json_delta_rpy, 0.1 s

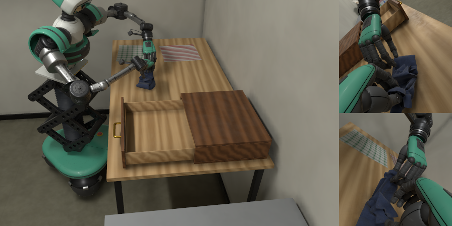R 474 62 76, -1 33 -94, -2 94 33, 32, tips 15 24 124, 21 70 126, 4 71 126, -12 71 122, -28 73 109. L 449 175 81, 3 -4 -100, -41 91 -5, 0, tips 16 -48 124, 21 -63 125, 4 -62 125, -13 -57 122, -27 -59 109. Base. Camera 994 -1452 967, -19 78 -59, 97 25 2

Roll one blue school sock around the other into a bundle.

{"right": {"position": {"x": 0.8, "y": -16.3, "z": 8.3}, "rotation": {"roll": -1.4, "pitch": -0.1, "yaw": 0.2}, "grip": 0.39}, "left": {"position": {"x": 3.5, "y": -12.2, "z": 7.6}, "rotation": {"roll": -1.6, "pitch": -0.6, "yaw": -1.2}}}
